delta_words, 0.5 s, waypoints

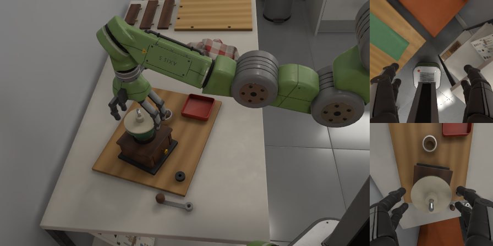R -171 661 603, 0 100 0, 93 0 -36, 103, tips 18 -59 147, 18 59 147, -18 59 147, -18 -59 147. L 76 686 120, 0 100 0, -60 0 80, 126, tips 18 74 147, 18 -74 147, -18 -74 147, -18 74 147. Base. Camera 832, -5 76 65, 100 7 0

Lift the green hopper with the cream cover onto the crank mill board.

R down 21 tipleft 1 close 24t500510500i500487500m500486500r500514500 L right 0 tipaway 0 B500500500
